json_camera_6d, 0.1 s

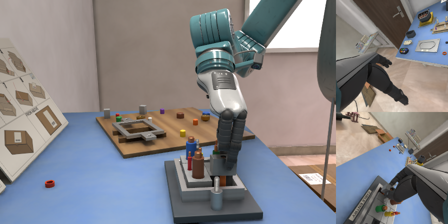R 93 72 516, -2 97 23, 2 23 -97, 5, tips 15 33 124, 17 60 126, 6 45 62. L 442 10 7, 1 97 23, 49 -21 85, 96, tips 15 12 123, 21 -106 124, 4 -106 125. Base. Camera 267, -2 -97 -23
{"right": {"position": [0.093, 0.072, 0.516], "rotation": [1.000, 0.010, 0.025, 0.022, 0.227, -0.974], "gripper": 0.005, "thumb": [0.015, 0.033, 0.124], "index": [0.017, 0.060, 0.126], "middle": [0.006, 0.045, 0.062]}, "left": {"position": [0.442, 0.010, 0.007], "rotation": [-0.872, -0.103, 0.479, 0.490, -0.208, 0.847], "gripper": 0.096, "thumb": [0.015, 0.012, 0.123], "index": [0.021, -0.106, 0.124], "middle": [0.004, -0.106, 0.125]}, "base": [0.000, 0.000, 0.000]}

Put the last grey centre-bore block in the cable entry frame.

{"right": {"position": [0.094, 0.085, 0.520], "rotation": [1.000, 0.009, 0.025, 0.022, 0.231, -0.973], "gripper": 0.000, "thumb": [0.017, 0.051, 0.117], "index": [0.019, 0.043, 0.119], "middle": [0.006, 0.045, 0.062]}, "left": {"position": [0.442, 0.010, 0.007], "rotation": [-0.872, -0.102, 0.479, 0.490, -0.208, 0.847], "gripper": 0.096, "thumb": [0.015, 0.012, 0.123], "index": [0.021, -0.106, 0.124], "middle": [0.004, -0.106, 0.125]}, "base": [0.000, 0.000, 0.000]}
